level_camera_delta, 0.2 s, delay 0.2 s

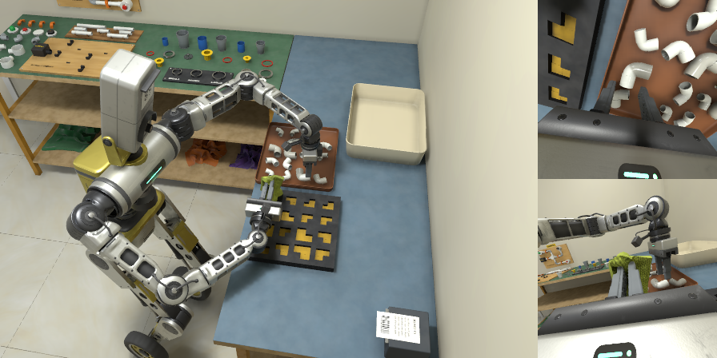R -18 1133 1040, 19 -21 96, 98 0 -19, 6. L 121 1229 1196, 0 100 0, 1 0 100, 40. Base. Camera 1292, -1 73 68, 100 2 0

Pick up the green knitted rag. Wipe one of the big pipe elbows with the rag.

R500500500500500500499 L500504500500502500500 B500500500
